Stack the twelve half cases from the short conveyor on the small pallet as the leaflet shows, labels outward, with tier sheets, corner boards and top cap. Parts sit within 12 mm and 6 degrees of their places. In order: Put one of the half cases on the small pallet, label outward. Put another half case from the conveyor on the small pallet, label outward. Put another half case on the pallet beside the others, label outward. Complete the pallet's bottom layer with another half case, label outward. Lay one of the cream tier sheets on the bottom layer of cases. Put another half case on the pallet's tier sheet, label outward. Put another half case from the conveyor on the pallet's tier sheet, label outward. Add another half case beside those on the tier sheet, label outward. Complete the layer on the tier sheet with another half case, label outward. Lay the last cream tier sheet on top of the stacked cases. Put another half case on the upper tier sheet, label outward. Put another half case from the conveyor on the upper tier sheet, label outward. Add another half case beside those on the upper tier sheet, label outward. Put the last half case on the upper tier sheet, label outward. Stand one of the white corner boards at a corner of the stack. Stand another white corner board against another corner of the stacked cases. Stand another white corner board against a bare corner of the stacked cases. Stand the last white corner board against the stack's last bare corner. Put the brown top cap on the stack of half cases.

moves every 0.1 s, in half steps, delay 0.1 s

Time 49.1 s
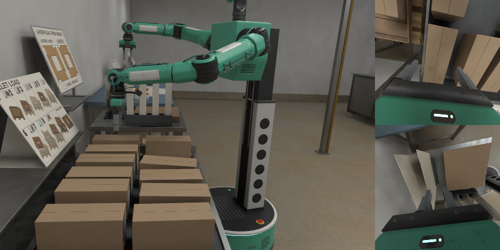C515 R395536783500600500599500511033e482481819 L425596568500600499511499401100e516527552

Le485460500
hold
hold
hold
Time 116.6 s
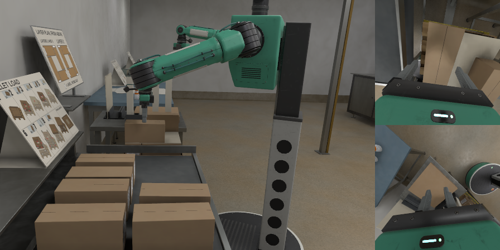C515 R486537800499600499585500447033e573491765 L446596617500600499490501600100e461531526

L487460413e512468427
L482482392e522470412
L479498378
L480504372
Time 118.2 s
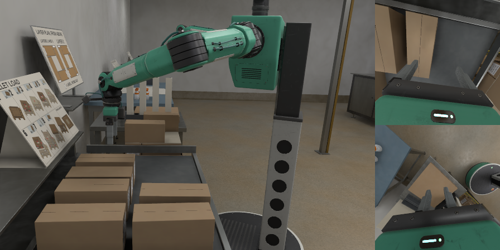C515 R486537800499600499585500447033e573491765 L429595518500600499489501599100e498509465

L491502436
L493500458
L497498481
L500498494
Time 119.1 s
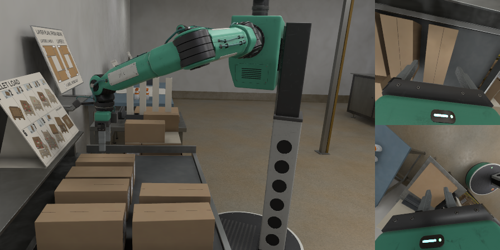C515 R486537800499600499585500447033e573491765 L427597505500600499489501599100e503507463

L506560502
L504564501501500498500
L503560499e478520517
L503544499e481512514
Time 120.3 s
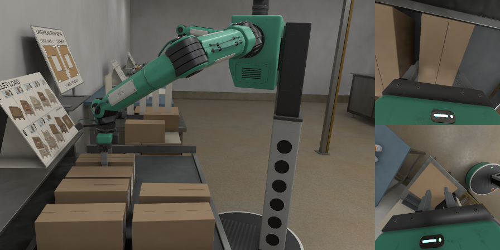C515 R486537800499600499585500447033e573491765 L428616505500600499489501599081e498513466

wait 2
L503482499
L503464499
L500430500
L500400504
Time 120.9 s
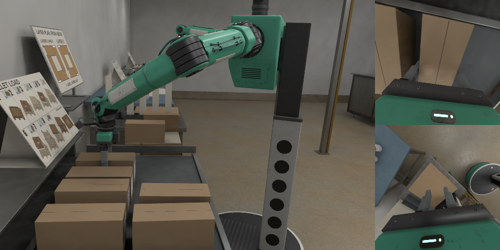C515 R486537800499600499585500447033e573491765 L428613505500600499489501599081e499512466

L501382513500496500500
L502384529500492500500
L500406554500484500500
L498430581502476501500
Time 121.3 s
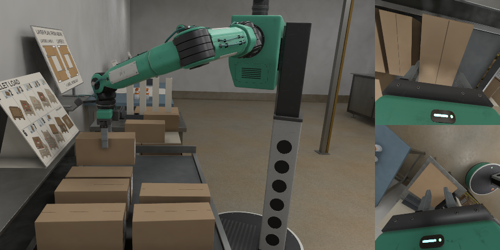C515 R486536800499600499585500447033e573491765 L428592508501600499486501599081e503506462

L499456611502468501500
L500472631500462500500
L501478640500460500500e423524560
L501480640502460501500
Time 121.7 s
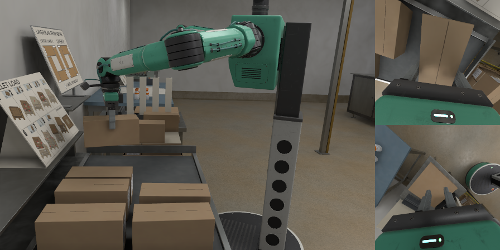C515 R486537800499600499585500447033e573491765 L428583530501600499464501593081e494509468

L501480640502460501500
L502482636500460500500
L501484638502460501500
L501482640502460501500e429522599
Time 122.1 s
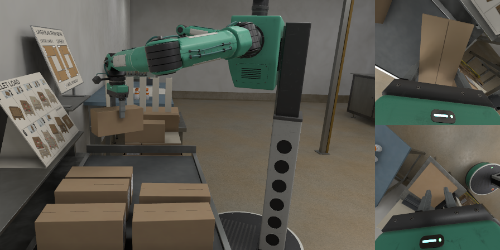C515 R486537800499600499585500447033e573491765 L427580559501600499438501578081e479515483

L499482639502460501500e432518606
L501480640500460500500e438518613
L502482636501460498500e445518618
L502480636502460501500e452512621
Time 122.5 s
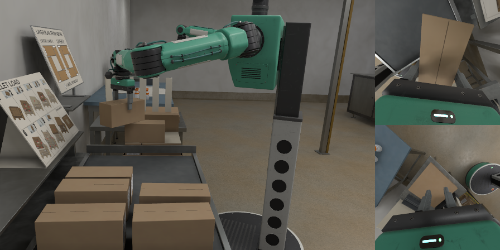C515 R486537800499600499585500447033e573491765 L426577593501600499415501553081e462520511

L501482634502460501500e460508622
L502482636502460501500e467506631
L500482636502460501500e477504635
L501482638502460501500e484498638
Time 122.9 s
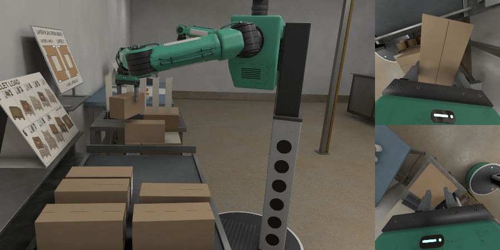C515 R486537800499600499585500447033e573491765 L426575618501600500404501529081e457521530

L501486627502462501500
L500492618502464501500
L499510594502470501500
L501530569500478500500
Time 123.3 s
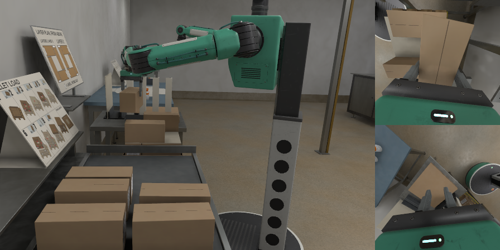C515 R486537800499600499585500447033e573491765 L426574647501600500400501501081e455521557

L501556537500488500500
L500570515
L501572498502498501500
L500562494e510528513
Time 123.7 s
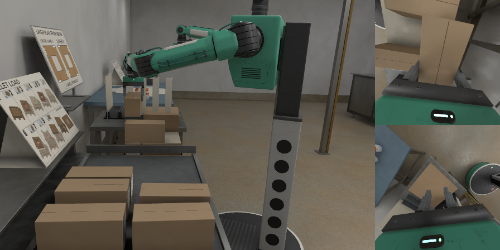C515 R486537800499600499585500447033e573491765 L426587658501600500401501490081e459529570

L500546494e508518512
L501526496e506510513
Le502502512
L501498496
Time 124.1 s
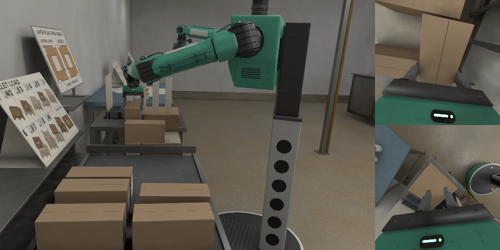C515 R486537800499600499585500447033e573491765 L426597657501600501401501489081e460531570

hold
hold
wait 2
L502492494
L502490494
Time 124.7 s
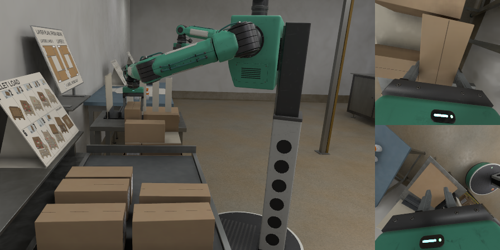C515 R486537800499600499585500447033e573491765 L426597657501600501401501489081e460531570

hold
hold
hold
L504502495498500499500
L507514494
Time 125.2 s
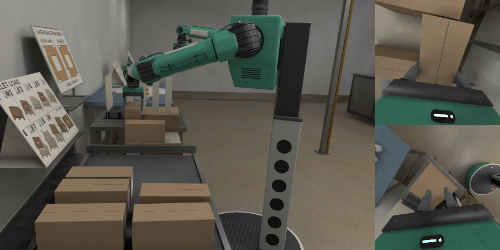C515 R486537800499600499585500447033e573491765 L426597657501600501401501489081e460531570

L512532492497498501500
L514542491
L513544490499500502500
L510536491
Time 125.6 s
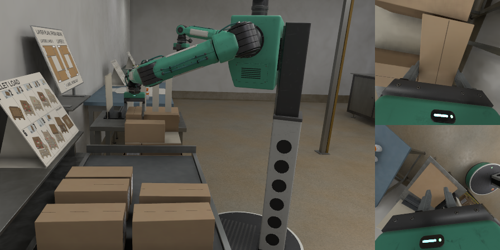C515 R486537800499600499585500447033e573491765 L428606655500600499401500489081e461535570

L507522492
L506510496
hold
L503498497
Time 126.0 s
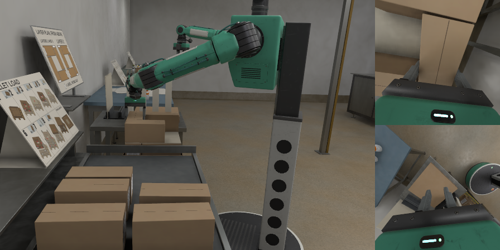C515 R486537800499600499585500447033e573491765 L429611655500600499401500489081e463538570

hold
L503498497500500500500
L503502497500500500519
L503500497
hold
